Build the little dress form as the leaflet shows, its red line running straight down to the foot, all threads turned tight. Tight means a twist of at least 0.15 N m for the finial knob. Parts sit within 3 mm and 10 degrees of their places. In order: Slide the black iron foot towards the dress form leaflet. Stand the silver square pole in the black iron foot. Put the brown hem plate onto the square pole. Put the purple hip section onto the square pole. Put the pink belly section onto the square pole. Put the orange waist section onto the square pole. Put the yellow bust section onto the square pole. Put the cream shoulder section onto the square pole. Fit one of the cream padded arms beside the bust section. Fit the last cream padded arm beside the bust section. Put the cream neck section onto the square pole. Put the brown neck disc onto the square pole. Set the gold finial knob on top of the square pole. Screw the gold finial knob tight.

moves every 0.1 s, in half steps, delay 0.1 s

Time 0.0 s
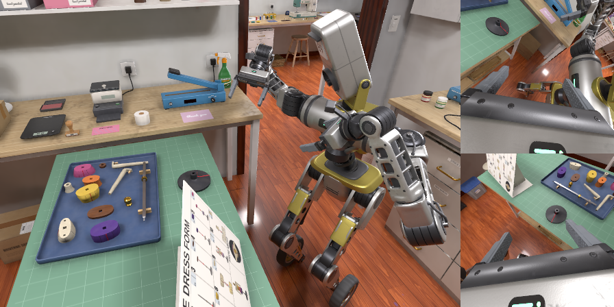C533 R513612512463564433409490541110e545623602 L563609441460559570569470565110e618635376

hold
R500496500 L500496500
R500486500e500486500 L500486500e500486500
R500472500e503470501 L500472500e500472500
R500458500e497460499 L500460500e500460500
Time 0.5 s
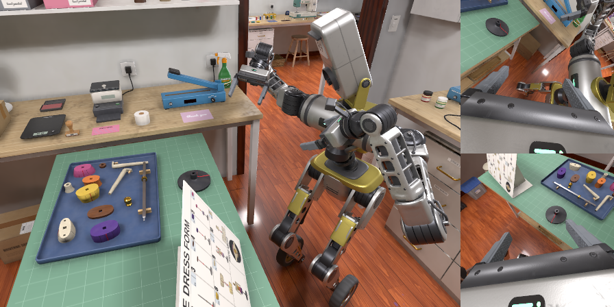C533 R513609512463564433409490540110e545620602 L563606441460559570569470565110e618632376

R500450500e490454498 L500450500e497452499
R500454500e492458497 L500452500e497454499
R500462500e497464499 L500462500e498462501
R500460500e500460500 L500462500e500462500
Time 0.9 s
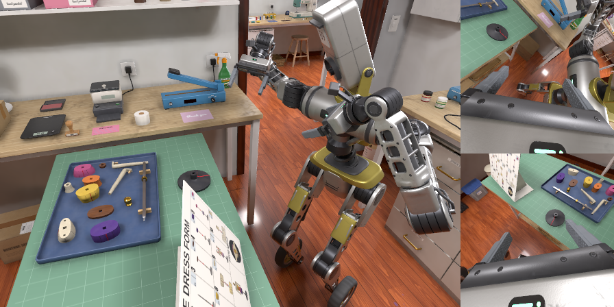C533 R513600512463564433409490541110e544613602 L563597441460559570569470565110e617624376

R500462500e503460501 L500462500e500462500
R500466500e503464501 L500466500e500466500
R500468500e500468500 L500468500e500468500
R500468500e500470500 L500468500e500468500
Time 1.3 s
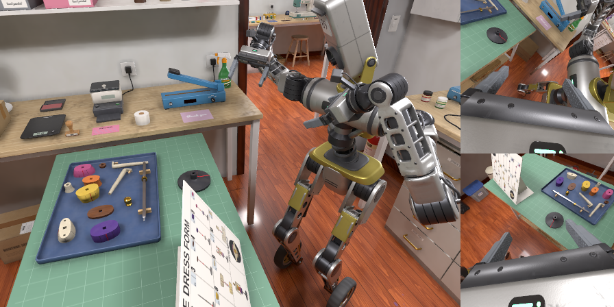C533 R513592512463564433409490541110e544605602 L563589441460559570569470565110e617616376

R500470500e500470500 L500470500e501468502
R500462500e500462500 L500462500e500462500
R500462500e502460499 L500462500e500462500
R500464500e500464500 L500464500e500464500
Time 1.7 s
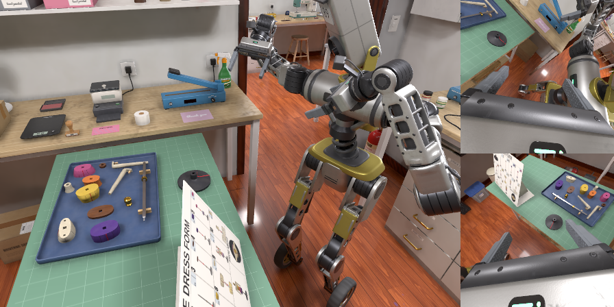C533 R513584512463564433409490541110e544597602 L563581441460559570569470565110e617609376

R500472500e505468502 L500472500e504470500
R500484500e513476505 L500482500e506480499
hold
L500500500
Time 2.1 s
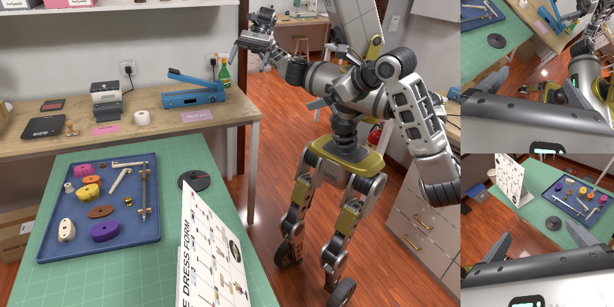C533 R513579512463564433409490541110e546590602 L563576441460559570569470565110e618602376

hold
R500498500
hold
B500500498
B500500492
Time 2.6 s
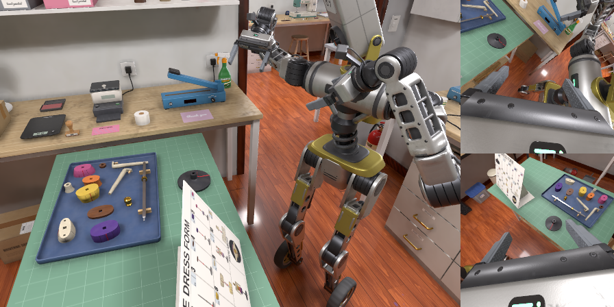C533 R513579512463564433409490541110e546590602 L563576441460559570569470565110e617602376

B500500484
B500500475
B500500466
B500500458
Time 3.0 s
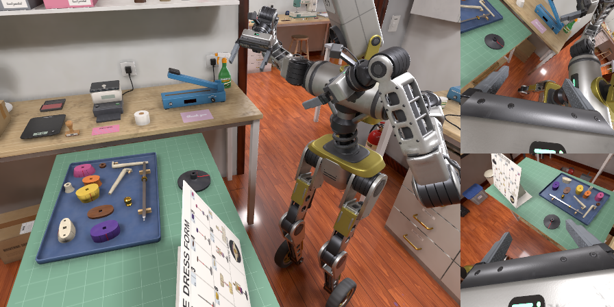C533 R514579517459564435412490546110e553590607 L559576444464559573573470561110e609602376

R501500502 B500500451
B500500444
B500500438
L498500501 B500500433
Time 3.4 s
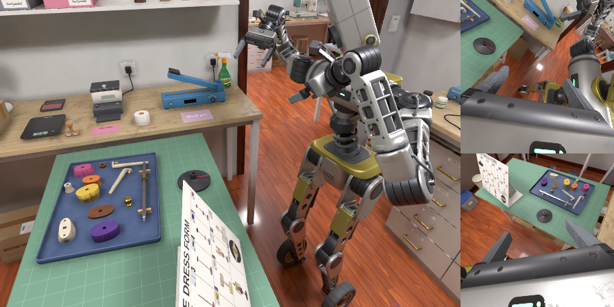C533 R519579532450564442420490559110e573591615 L552576453476559577582470549110e589602378

B500500428
B500500424
R501500502 B500500421
B500500419
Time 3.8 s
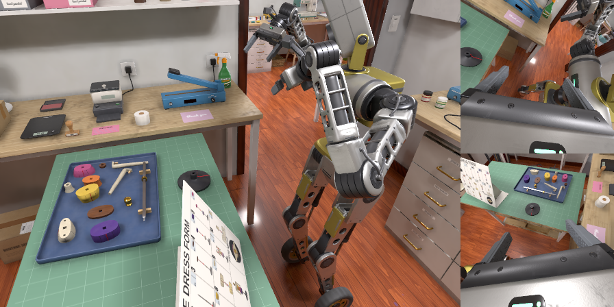C533 R529579552438564455435490575110e601591621 L543576467493559581590469530110e562602386

B500500418
B500500418
B500500419
B500500421
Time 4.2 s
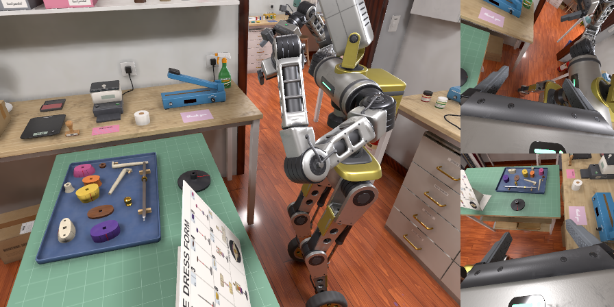C533 R545579571429564471455490589110e632591619 L538576485513559580595469506110e537602402

B500500423
B500500427
B500500431
B500500436
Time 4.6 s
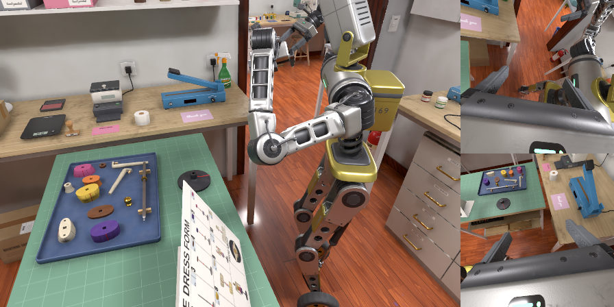C533 R564579584424564488477490597110e658591612 L538576502531559575594469485110e517602421

B500500442
R498500501 B500500449
B500500457
B500500465
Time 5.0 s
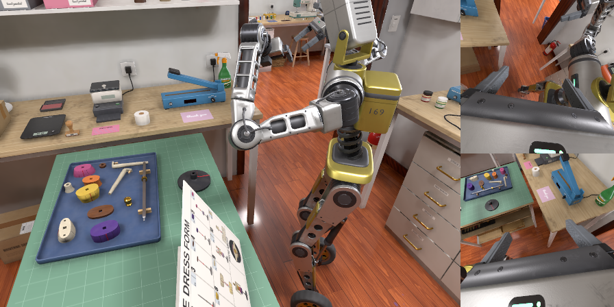C533 R579579591423564501494490599110e676591603 L540576514544559568590470469110e507602437

R499500498 B500500472
B500500480
L499500498 B500500489
R497500499 B503500497
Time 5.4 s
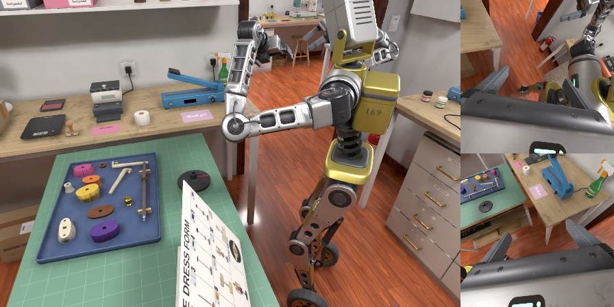C533 R586579593424564507501490600110e682591599 L541576520549559565587470462110e503602443

B511500500
B524500501
B538500500
B550500500
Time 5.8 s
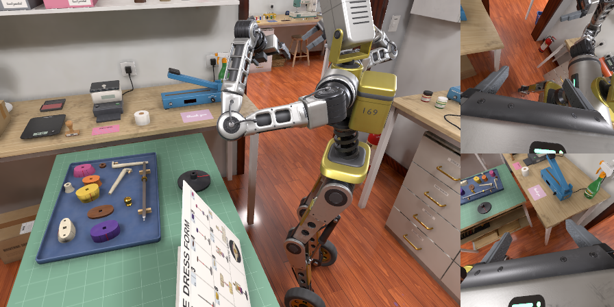C533 R580579596423564507501490599110e674590603 L535576522548559565587470462110e495602447

B557500499
L498500501 B561500499
B561500499
B559500500
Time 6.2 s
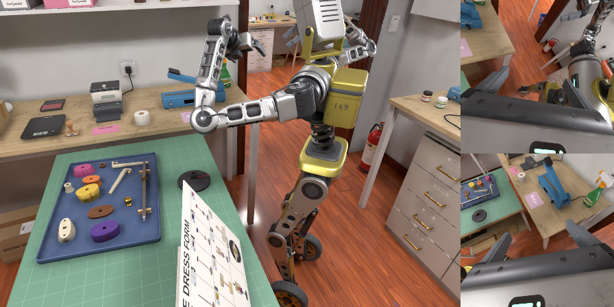C533 R557579607424564508502490599110e651590614 L512576534549559565587470462110e471602459

B553500500
B544500500
B532500500
B519500500
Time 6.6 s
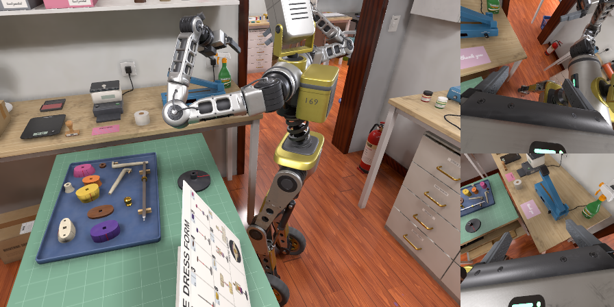C533 R537579616424564507501490600110e633590623 L492576543549559565587469462110e453602467

hold
B500500504
B499500511
B500500519
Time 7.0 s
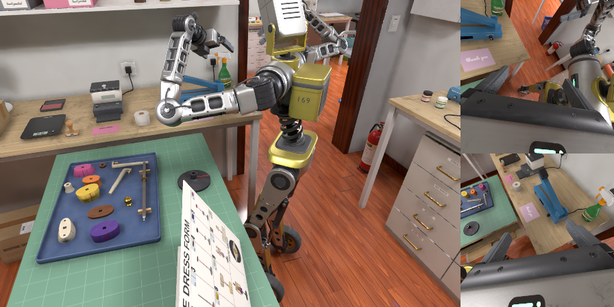C533 R535579617424564507501490600110e630590624 L490576544548559565588470462110e453602467

B500500526
L499500498 B500500532
B500500538
B501500545
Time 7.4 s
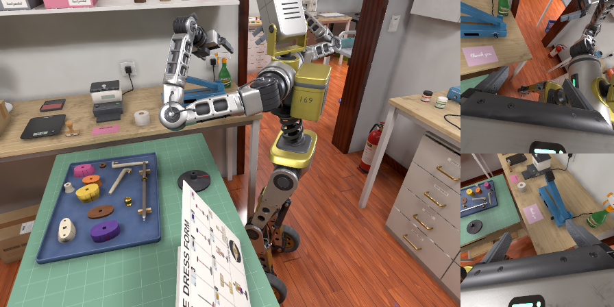C533 R527579615423564500492490599110e620590630 L488576538543559569590470470110e458602456

R498500501 B501500551
B500500556
B500500561
L502500499 B500500566
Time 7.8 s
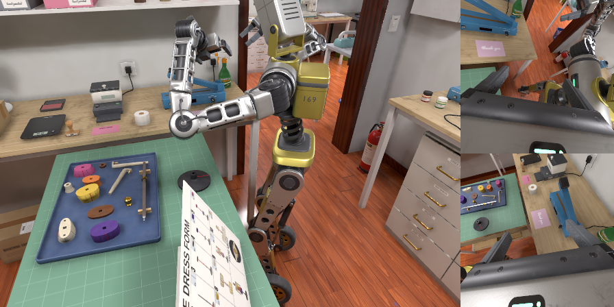C533 R512579608424564488477490597110e600590639 L486576526531559575594470485110e470602440

R499500498 B500500570
B500500574
B500500577
R500500500 B500500580
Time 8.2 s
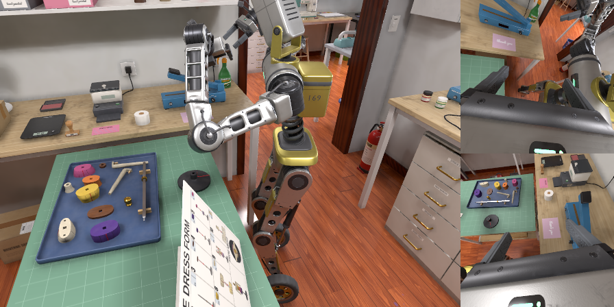C533 R494579596429564472456490589110e573590645 L487576510514559580595470506110e491602422

B500500582
B500500583
B500500584
B500500584
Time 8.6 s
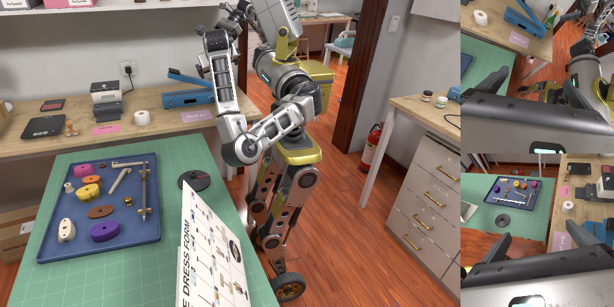C533 R479579579436564457438490578110e550590645 L491576494496559581592470526110e510602411

B500500584
B500500583
B500500581
B500500579
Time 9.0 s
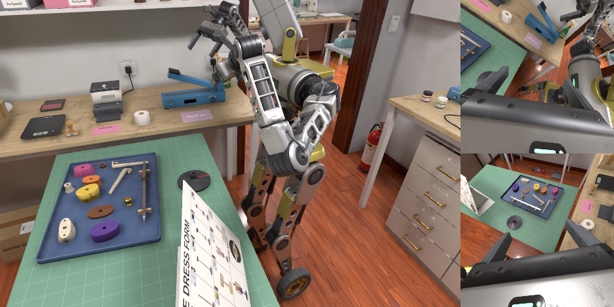C533 R466579554451564441418490557110e512590636 L502576476474559577581470551110e547602401

B500500577
B500500574
B500500570
B500500565
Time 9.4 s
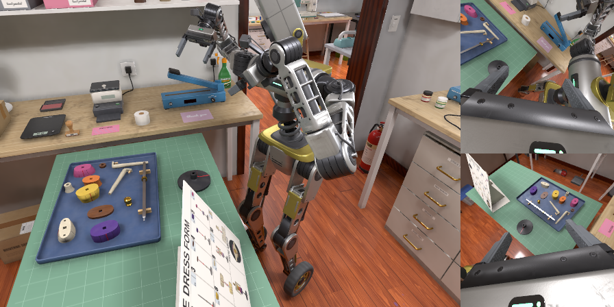C533 R461579532466564431408490537110e487590622 L514576464457559569567470568110e575602401

B500500560
B500500555
B500500550
B500500544
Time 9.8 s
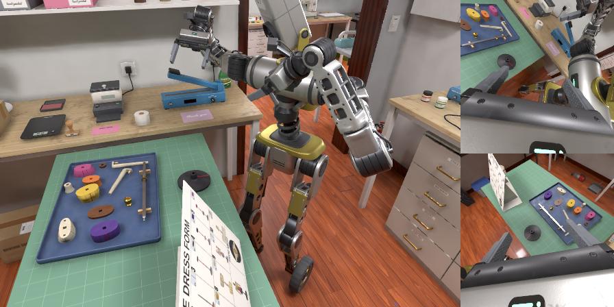C533 R461579514479564426402490520110e471590608 L525576456445559560554470579110e595602405

B500500538
B500500532
B500500525
R499500503 B500500517
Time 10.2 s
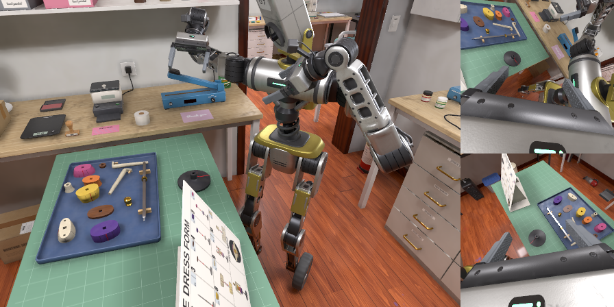C533 R462579503487564424401490509110e463590599 L532576453439559553545470584110e606602410

L498500501 B500500510
hold
hold
L499502498
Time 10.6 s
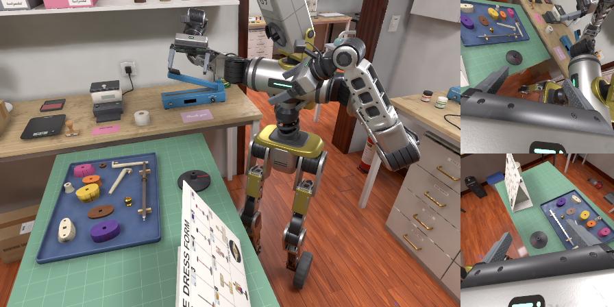C533 R463579501489564424401490506110e462590597 L534576452438559552542470585110e608602410

L495510485496494500500
L488520466493486499500
L481528451489478501500
L478534440487474502500
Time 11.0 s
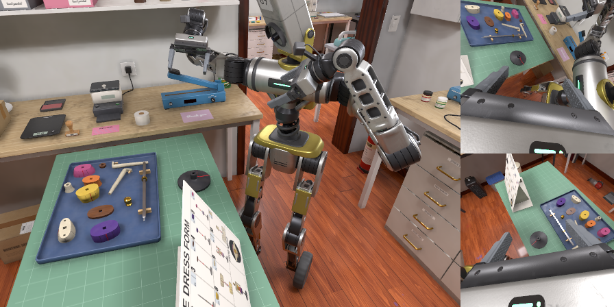C533 R463579501489564424401490506110e462590597 L532579447435561545536473589110e611603411

L477538433485472501500
L475540430485470501500
L475540430485468501500
L475538430483470501500
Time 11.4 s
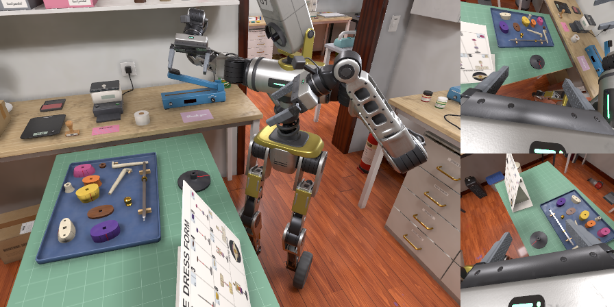C533 R463579501489564424401490506110e462590597 L527587433427564523516483597110e616605412

L477538429483470501500
L478538431485470501500
L481534441487474500500
L483528450489478501500
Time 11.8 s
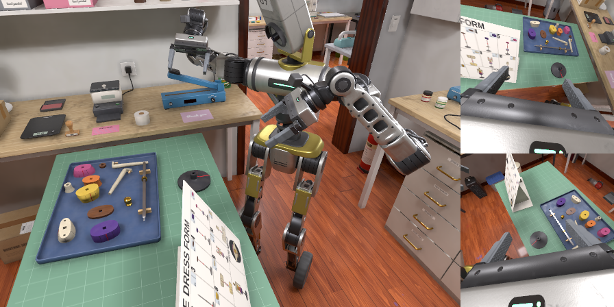C533 R463579501489564424401490506110e462590597 L522596418424565499494495600110e618608413

L490518465492484502500
L494510478496490500500
L497504490
hold
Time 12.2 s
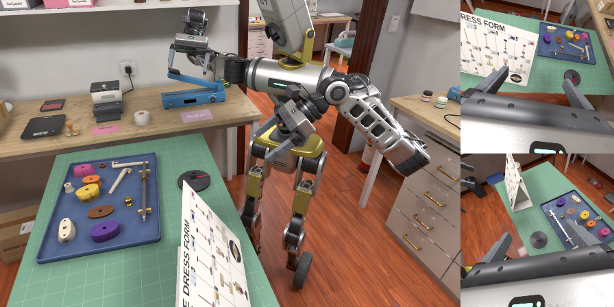C533 R463579501489564424401490506110e462590597 L520599411424564488484500599110e618608413

hold
R489520490502496499494 L527506496498496501500
R476542478506490499484 L557512490498492501500
R467564469508486498500 L584520486499490503500
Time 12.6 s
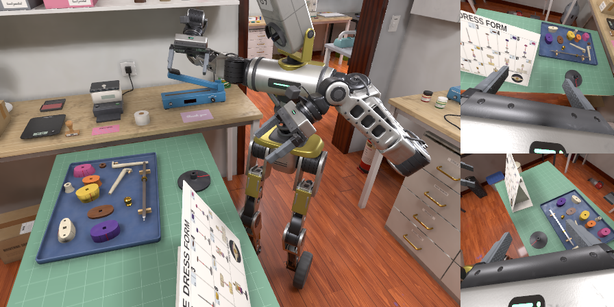C533 R461582499491565425401491504095e462591598 L523600410425564486482500598110e624609415

R465580464508482498490 L598524482499488503500
R469592464509482500500 L604526481501486502500
R476594467511482499491 L600524483501488502500
R484578476509486500500 L581520488498490501500
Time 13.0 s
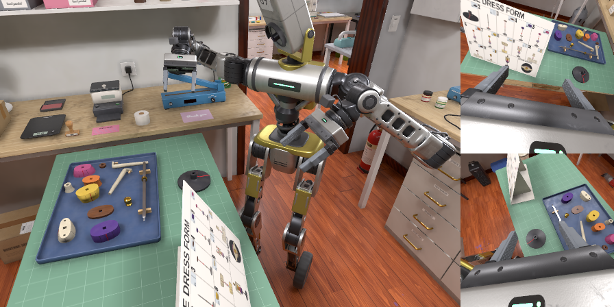C533 R454600492501570429401492490075e461589597 L545605407425562479473500596110e651607429

R492558484506490499500 L562516490498492501500
R496550487504490500500 L552514493500494500500
R498550486504490500493 L549512492500494500500
R501560484506490499500e481500484 L558514492500494500500e543354590
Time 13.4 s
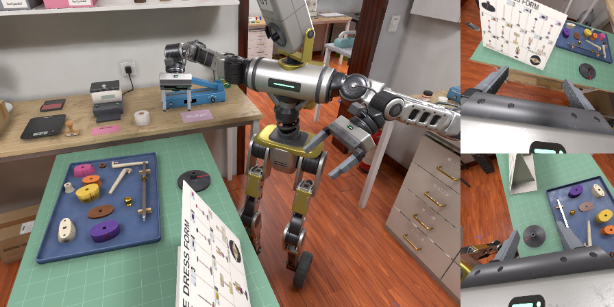C533 R452613488508573433402493481068e458587594 L558609405426562474468501595110e666588445

R503570483508488498500e475500481 L572518488500492500500
R507578483508488498493e474500477 L580516482499488503500
R514590482508486498500 L583516483499488503500
R520600482509484500494 L575516486499490503500
